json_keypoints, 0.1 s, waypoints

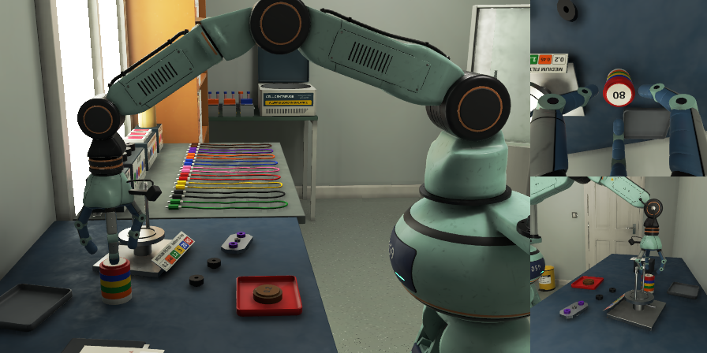R 649 13 102, 0 0 -100, 72 70 -1, 66, tips 0 -41 146, 35 20 146, -35 20 146. Base. Camera 416 1029 516, -5 -96 -26, -100 5 0
{"arm": {"points": [649.8, 13.4, 222.2, 618.4, -17.0, 102.5, 680.1, 42.7, 101.9], "thumb": [0.0, -41.1, 146.4], "index": [35.2, 20.3, 146.2], "middle": [-35.5, 20.5, 146.2]}, "base": [0.0, 0.0, 0.000]}

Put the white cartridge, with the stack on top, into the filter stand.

{"arm": {"points": [650.6, 13.3, 207.1, 618.3, -17.2, 87.6, 680.4, 42.9, 86.7], "thumb": [0.0, -41.0, 146.4], "index": [36.0, 21.0, 146.2], "middle": [-35.8, 20.5, 146.3]}, "base": [0.5, 0.0, 0.000]}
